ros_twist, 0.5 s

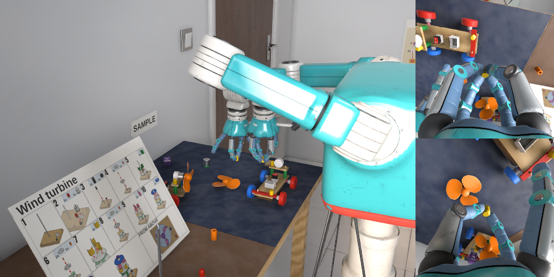R 438 -65 126, 0 1 -100, 4 100 1, 8, tips 0 -10 123, 81 0 119, 0 12 123, -81 0 119. L 319 24 182, 0 -9 -100, -79 61 -6, 8, tips 0 11 123, 11 0 123, 0 -11 124, -11 0 123. Base. Camera -31 1108 689, 41 -84 -37, -90 -43 -1

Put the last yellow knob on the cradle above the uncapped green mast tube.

right_twist: {linear: {x: -0.117, y: -0.150, z: 0.022}, angular: {x: 0.00, y: 0.02, z: 0.02}}
right_gripper: {position: 0.000}
right_thumb: {thumb_x: 0.000, thumb_y: 0.000, thumb_z: 0.000}
right_index: {index_x: 0.000, index_y: 0.000, index_z: 0.000}
right_middle: {middle_x: 0.000, middle_y: 0.000, middle_z: 0.000}
right_ring: {ring_x: 0.003, ring_y: 0.000, ring_z: 0.001}
left_twist: {linear: {x: 0.051, y: -0.077, z: -0.147}, angular: {x: -0.09, y: -0.02, z: -0.28}}
left_gripper: {position: 0.000}
left_thumb: {thumb_x: 0.000, thumb_y: 0.000, thumb_z: 0.000}
left_index: {index_x: 0.000, index_y: 0.000, index_z: 0.000}
left_middle: {middle_x: 0.000, middle_y: 0.000, middle_z: 0.000}
left_ring: {ring_x: 0.000, ring_y: 0.000, ring_z: 0.000}
cmd_vel: {linear: {x: 0.000, y: 0.000}, angular: {z: 0.000}}
